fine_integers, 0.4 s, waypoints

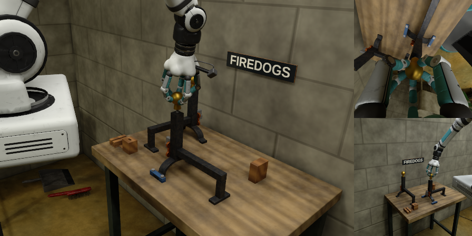R 489 235 270, -3 24 -97, -97 24 9, 33, tips 0 -25 145, 27 -8 145, 15 22 144, -13 18 145, -20 -6 145. Base. Camera 141 -630 582, 35 86 -38, 93 -36 3
48876,23479,26991,-18316,23754,3135,3306,0,-2539,14547,2682,-804,14546,1530,2170,14430,-1263,1758,14527,-2039,-598,14491,0,0,0

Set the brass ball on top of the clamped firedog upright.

48943,23530,26010,-18023,23901,3078,1829,0,-160,13076,-693,106,12359,-190,-411,12529,624,-845,12326,859,9,12671,2,-7,-5
